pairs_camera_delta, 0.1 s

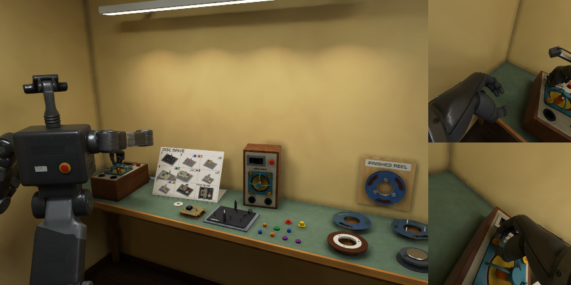R -628 142 2130, 2 96 27, 39 -25 89, 13, tips 13 34 123, 24 62 125, 6 62 124, -10 40 63, -21 39 57. L -873 126 1946, 66 59 47, 42 23 -88, 29, tips 15 -25 124, 24 -68 125, 6 -69 126, -10 -40 66, -21 -39 60. Base. Camera 836, -2 -96 -26

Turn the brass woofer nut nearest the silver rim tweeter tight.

R: position x=+0 y=+1 z=+1 rotation rx=+0.1 ry=+4.3 rz=+1.2 grip=-13 thumb thumb_x=+6 thumb_y=+29 thumb_z=-13 index index_x=-3 index_y=-16 index_z=-5 middle middle_x=+0 middle_y=-14 middle_z=-6 ring ring_x=+0 ring_y=+0 ring_z=-2 little little_x=+1 little_y=+1 little_z=-2 | L: position x=+0 y=+0 z=+0 grip=+1 thumb thumb_x=+0 thumb_y=+1 thumb_z=+0 middle middle_x=+0 middle_y=+0 middle_z=+0 ring ring_x=+0 ring_y=+0 ring_z=-1 little little_x=+0 little_y=+0 little_z=+0 | base forward=+0 left=+0 turn_left=+0.0
